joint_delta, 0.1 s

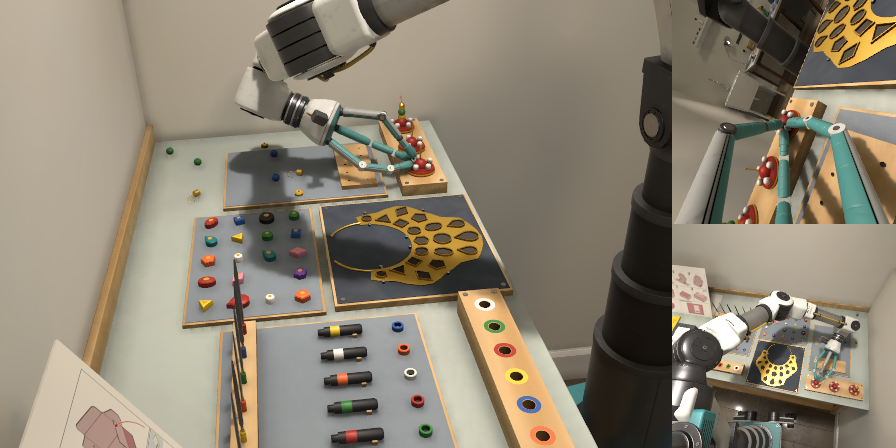R joints -44 54 -117 62 47 101 119, -350 -294 46, 43 82 -37, -17 -33 -93, 8, tips 0 -9 199, 10 6 200, -9 5 200. Torso joints 434. Base. Camera 787 -716 658, -83 21 -53, 27 96 -4

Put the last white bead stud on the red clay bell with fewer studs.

R497502500500499503498504t500497500i502501500m498501500 B500500500
